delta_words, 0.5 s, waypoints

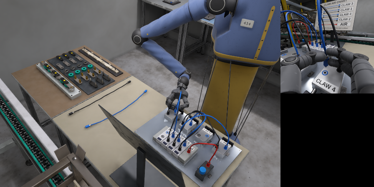R 231 984 1023, -32 4 -95, -95 6 32, 1, tips 0 -14 159, 15 6 160, -15 12 160. Base. Camera 1087, 1 65 76, 100 -2 0

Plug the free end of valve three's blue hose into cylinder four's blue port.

R right 3 down 2 tipaway 3 close 1t500510494i500492495m500491495 B500500500
